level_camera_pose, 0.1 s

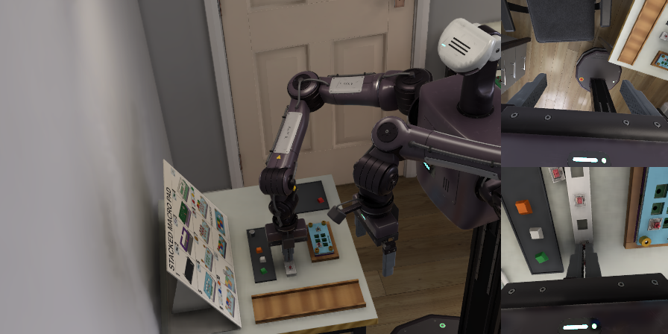R -31 1498 1361, 0 100 0, 99 0 12, 3. L 154 1090 991, 0 100 0, -33 0 94, 110. Base. Camera 1532, -6 65 76, 100 9 0
R492875590500600500599500512003 L538772498500600500467500594110 B500500500

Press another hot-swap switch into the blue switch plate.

R493869591500600500599500512000 L539772498
